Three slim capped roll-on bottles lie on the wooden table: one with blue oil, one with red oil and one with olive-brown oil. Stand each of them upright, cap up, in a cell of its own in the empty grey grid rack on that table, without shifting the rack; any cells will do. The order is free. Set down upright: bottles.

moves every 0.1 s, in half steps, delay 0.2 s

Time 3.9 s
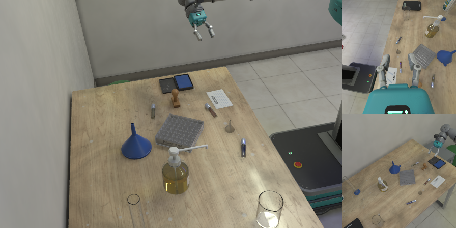C539 R525657550532550420407500463040e533633593

R502540501e503538499
R500548500e501542498
R500554500e501544496
R500554500e502544497
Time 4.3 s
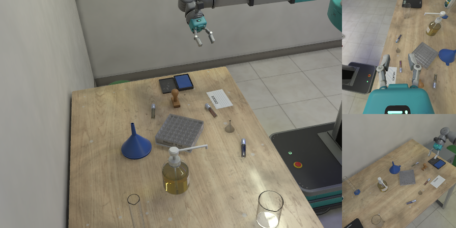C539 R525664550532550420407500463040e533640593

R500552500e501542498
R500552500e501542498
R500550500e501544498
R500548500e500542500
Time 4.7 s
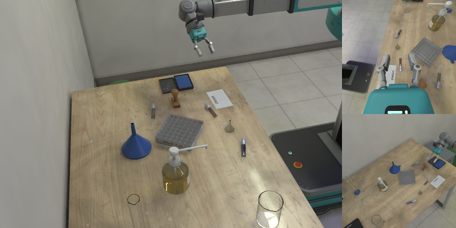C539 R525675550532552421407500463040e534650593

R500548500e500542500
R500548500e501542498
R500550500e501542498
R500550500e501542498
